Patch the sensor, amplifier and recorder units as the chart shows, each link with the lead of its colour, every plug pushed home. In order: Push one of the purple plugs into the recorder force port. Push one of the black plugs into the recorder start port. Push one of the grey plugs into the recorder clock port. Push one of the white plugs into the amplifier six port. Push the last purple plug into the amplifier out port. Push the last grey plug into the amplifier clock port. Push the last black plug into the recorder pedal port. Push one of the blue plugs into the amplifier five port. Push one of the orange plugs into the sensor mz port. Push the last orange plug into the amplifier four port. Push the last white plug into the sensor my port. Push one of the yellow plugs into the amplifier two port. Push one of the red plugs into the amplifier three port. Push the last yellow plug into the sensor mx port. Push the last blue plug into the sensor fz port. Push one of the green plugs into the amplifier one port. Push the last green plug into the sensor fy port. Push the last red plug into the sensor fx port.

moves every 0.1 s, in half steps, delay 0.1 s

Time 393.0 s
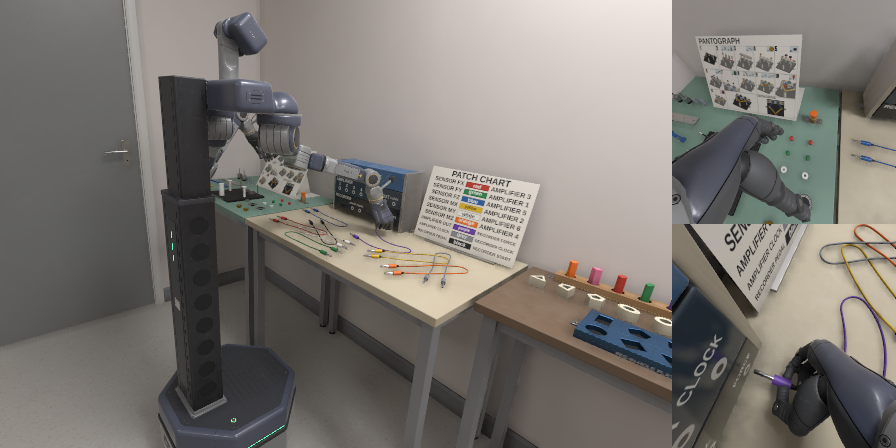C518 R556618616500580561558550435001t518536605i518559606m506545562r490544555l478542551e465546587 L415563693536590475477482404096t515512623i521394624m504394625r487393622l472396602e357571642

R504498506
R506498506
R508498504
R508498504
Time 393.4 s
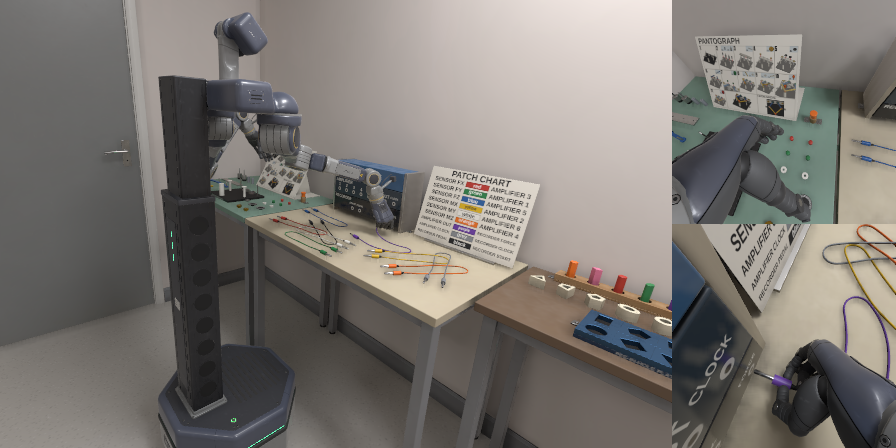C518 R557618617500579561558550435001t518536605i518559606m506545562r490544555l478542551e466546586 L415563693536590475477482404096t515512623i521394624m504394625r487393622l472396602e357571642

R506498502
R506496500
R506496502
R506498502
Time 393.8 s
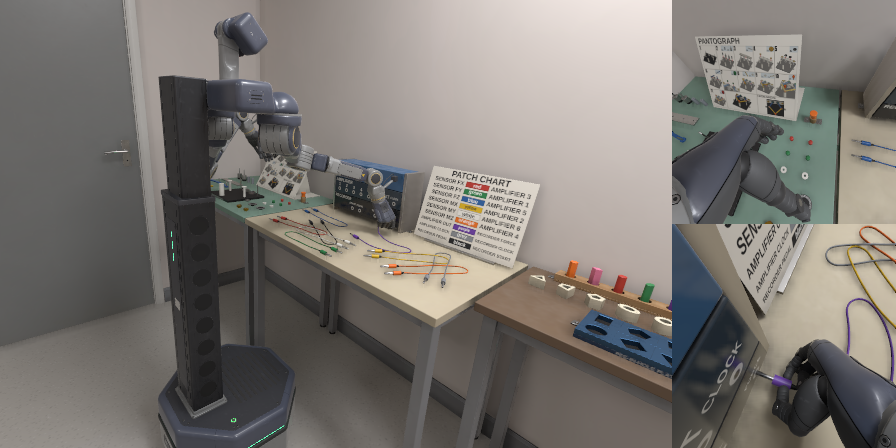C518 R559618619500580561558550435001t518536605i518559606m506545562r490544555l478542551e468546586 L415563693536590475477482404096t515512623i521394624m504394625r487393622l472396602e357571642

R508498502502500498500
R506498504504500496500
R506498504504502496500
R506498504504504496500t503511495i502490495
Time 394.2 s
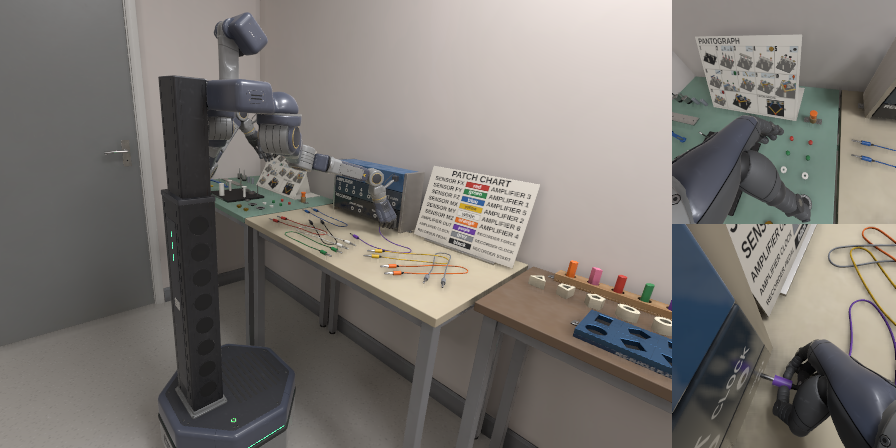C518 R560617619501579562558550436001t517536605i518559606m506545562r490544555l478542551e468547586 L415563693536590475477483404096t515512623i521394624m504394625r487393622l472396602e357571642

R506498504t503513493i503488493
Rt503515492i503486492
Rt503517490i502484490
Rt503519488i501482487
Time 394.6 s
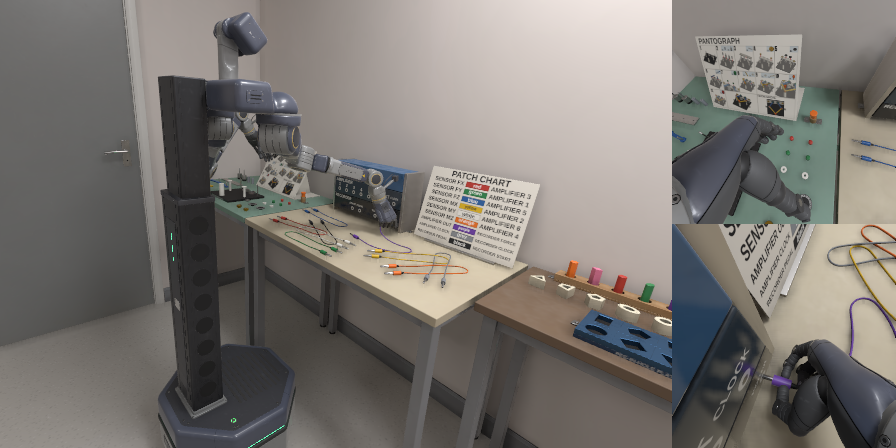C518 R561617620503578563558550435001t517536605i520559607m506545562r490544555l478542551e468547586 L415563693536590475477482404096t515512623i521394624m504394625r487393622l472396602e357571642

Ri503482488
Rt505520488i504481488
R504498502502500498500
R506496506504502496500e502498500
